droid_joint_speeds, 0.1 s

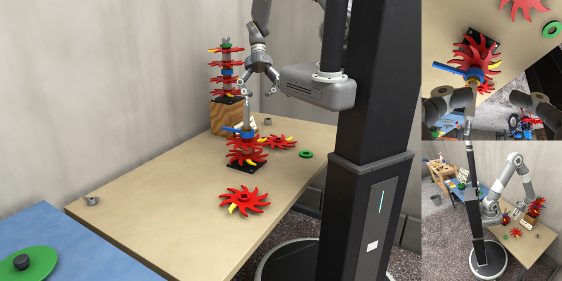R joints -24 29 -20 127 14 65 85, 353 115 252, -43 24 -87, -53 -85 3, 47, tips 0 -36 158, 30 120 161, 0 34 161, -30 124 157. Torso joints 882. Base. Camera -684 760 601, 85 -35 -41, -40 -91 -6

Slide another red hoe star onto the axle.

[0.47, 0.26, -0.16, 0.05, 0.40, -0.19, -0.21, 0.69, 0.000, 0.000, 0.000, 0.000, 0.000, 0.000, 0.000, 0.000, 0.000, 0.000, 0.000, 0.000, 0.001, 0.000, 0.000, 0.00]
